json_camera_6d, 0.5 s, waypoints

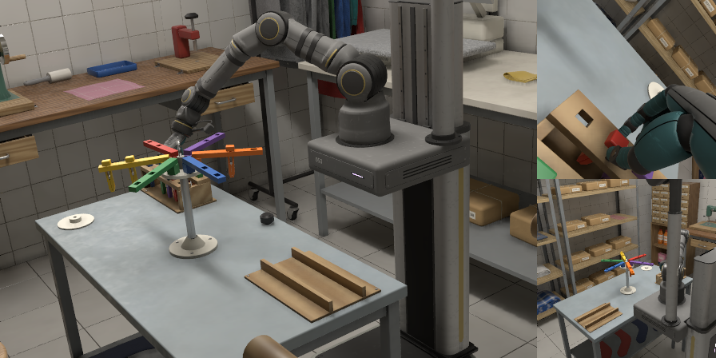R -264 -11 2052, 10 93 35, -83 27 -50, 4, tips 12 29 105, 13 54 105, 5 37 61. Base. Camera 775, -9 -93 -35
{"arm": {"position": [-0.264, -0.011, 2.052], "rotation": [0.557, 0.243, -0.795, -0.825, 0.271, -0.495], "gripper": 0.004, "thumb": [0.012, 0.029, 0.105], "index": [0.013, 0.054, 0.105], "middle": [0.005, 0.037, 0.061]}, "base": [0.000, 0.000, 0.000]}

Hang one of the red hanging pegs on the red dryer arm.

{"arm": {"position": [-0.273, -0.088, 2.021], "rotation": [0.556, 0.243, -0.795, -0.825, 0.271, -0.495], "gripper": 0.000, "thumb": [0.013, 0.040, 0.100], "index": [0.014, 0.044, 0.102], "middle": [0.005, 0.037, 0.056]}, "base": [0.000, 0.000, 0.000]}
